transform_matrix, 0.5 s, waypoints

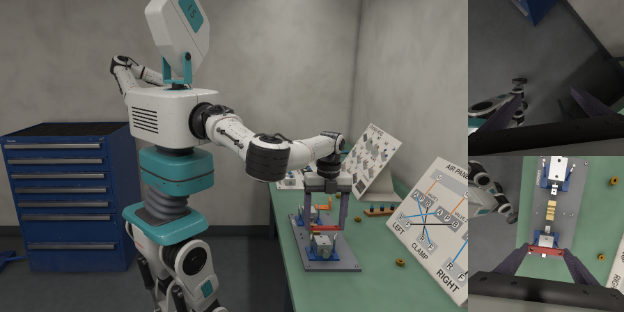R 234 -501 115, 0 0 -100, 72 -69 0, 91. L 345 369 210, 0 0 -100, 98 17 0, 128. Base. Camera -550 -954 602, 65 70 -29, 73 -68 -2
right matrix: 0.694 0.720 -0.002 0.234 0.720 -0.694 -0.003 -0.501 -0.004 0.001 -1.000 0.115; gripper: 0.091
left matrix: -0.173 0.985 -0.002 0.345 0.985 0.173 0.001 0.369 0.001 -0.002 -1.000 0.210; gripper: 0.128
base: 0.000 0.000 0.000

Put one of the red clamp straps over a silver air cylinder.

right matrix: 0.700 0.714 -0.002 0.235 0.714 -0.700 -0.003 -0.499 -0.004 0.001 -1.000 0.097; gripper: 0.080
